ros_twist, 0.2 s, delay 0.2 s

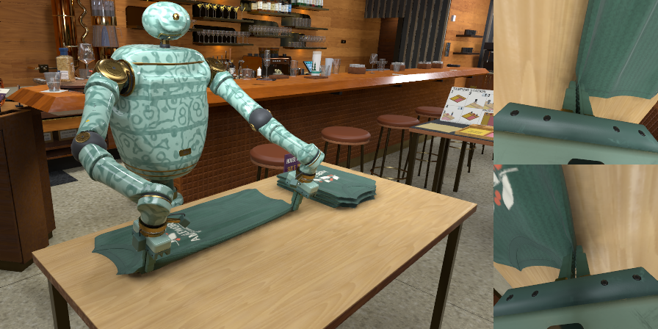R 466 -424 25, -25 3 -97, 96 -12 -25, 4. L 534 182 23, -26 3 -96, -96 11 26, 3. Base. Camera 1234 -978 597, -60 74 -30, 77 63 3

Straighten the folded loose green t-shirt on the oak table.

right_twist: {linear: {x: 0.021, y: -0.001, z: 0.003}, angular: {x: -0.01, y: -0.14, z: 0.00}}
right_gripper: {position: 0.035}
left_twist: {linear: {x: 0.024, y: -0.005, z: 0.003}, angular: {x: 0.00, y: -0.14, z: -0.04}}
left_gripper: {position: 0.034}
cmd_vel: {linear: {x: 0.000, y: 0.000}, angular: {z: 0.00}}
